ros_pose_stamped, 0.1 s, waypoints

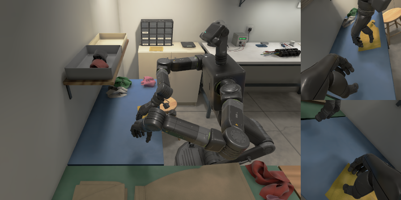R 499 202 833, 2 0 -100, 98 22 2, 35, tips 15 21 124, 21 72 125, 4 72 125, -12 73 122, -28 74 109. L 503 385 902, 1 -3 -100, -54 84 -3, 31, tips 15 -24 124, 21 -70 125, 4 -70 125, -13 -70 122, -27 -72 109. Base. Camera 480 1033 1538, -1 -84 -55, -100 1 0
right_pose: {position: {x: 0.4994, y: 0.2022, z: 0.8333}, orientation: {x: 0.624, y: 0.781, z: 0.006, w: 0.006}}
right_gripper: {position: 0.0354}
right_thumb: {thumb_x: 0.0152, thumb_y: 0.0214, thumb_z: 0.1243}
right_index: {index_x: 0.0208, index_y: 0.0718, index_z: 0.1255}
right_middle: {middle_x: 0.0037, middle_y: 0.0718, middle_z: 0.1252}
right_ring: {ring_x: -0.0125, ring_y: 0.0727, ring_z: 0.1218}
right_little: {little_x: -0.0278, little_y: 0.0745, little_z: 0.1095}
left_pose: {position: {x: 0.5032, y: 0.3854, z: 0.9015}, orientation: {x: -0.279, y: 0.960, z: -0.016, w: 0.001}}
left_gripper: {position: 0.0310}
left_thumb: {thumb_x: 0.0150, thumb_y: -0.0239, thumb_z: 0.1241}
left_index: {index_x: 0.0212, index_y: -0.0697, index_z: 0.1252}
left_middle: {middle_x: 0.0044, middle_y: -0.0701, middle_z: 0.1250}
left_ring: {ring_x: -0.0126, ring_y: -0.0704, ring_z: 0.1216}
left_little: {little_x: -0.0274, little_y: -0.0724, little_z: 0.1094}
base: {forward: 0.0000, left: 0.0000, turn_left: 0.000}

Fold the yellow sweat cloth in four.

right_pose: {position: {x: 0.4987, y: 0.2018, z: 0.8162}, orientation: {x: 0.623, y: 0.782, z: 0.008, w: 0.006}}
right_gripper: {position: 0.0350}
right_thumb: {thumb_x: 0.0153, thumb_y: 0.0212, thumb_z: 0.1243}
right_index: {index_x: 0.0208, index_y: 0.0719, index_z: 0.1254}
right_middle: {middle_x: 0.0037, middle_y: 0.0719, middle_z: 0.1251}
right_ring: {ring_x: -0.0124, ring_y: 0.0719, ring_z: 0.1218}
right_little: {little_x: -0.0278, little_y: 0.0747, little_z: 0.1094}
left_pose: {position: {x: 0.5034, y: 0.3848, z: 0.9020}, orientation: {x: -0.279, y: 0.960, z: -0.016, w: 0.001}}
left_gripper: {position: 0.0308}
left_thumb: {thumb_x: 0.0152, thumb_y: -0.0238, thumb_z: 0.1241}
left_index: {index_x: 0.0212, index_y: -0.0698, index_z: 0.1252}
left_middle: {middle_x: 0.0043, middle_y: -0.0694, middle_z: 0.1250}
left_ring: {ring_x: -0.0127, ring_y: -0.0713, ring_z: 0.1217}
left_little: {little_x: -0.0273, little_y: -0.0720, little_z: 0.1094}
base: {forward: 0.0004, left: 0.0002, turn_left: 0.000}
